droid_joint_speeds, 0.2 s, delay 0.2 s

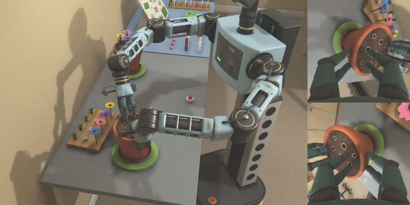R joints 90 14 -93 58 -63 65 -51, 584 39 164, 0 54 -84, -1 -84 -54, 35, tips 18 -26 131, 19 25 132, -19 25 131, -19 -26 131. L joints 76 40 -69 66 -75 83 -67, 585 176 167, 0 -54 -84, -1 -84 54, 36, tips 19 26 131, 19 -26 131, -19 -26 131, -19 26 131. Torso joints 680. Base. Camera 833 1012 1038, -27 -73 -63, -94 34 0

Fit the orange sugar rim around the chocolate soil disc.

[0.16, 0.08, 0.07, 0.06, 0.05, 0.16, 0.06, 0.72, 0.000, 0.000, 0.000, 0.000, 0.008, -0.003, 0.000, 0.000, 0.000, 0.000, 0.000, 0.000, 0.16, 0.03, 0.05, -0.02, 0.05, 0.18, 0.05, 0.72, 0.000, 0.000, 0.000, 0.000, 0.000, 0.000, 0.000, 0.000, 0.000, 0.000, 0.000, 0.000, 0.000, 0.000, 0.000, 0.00]
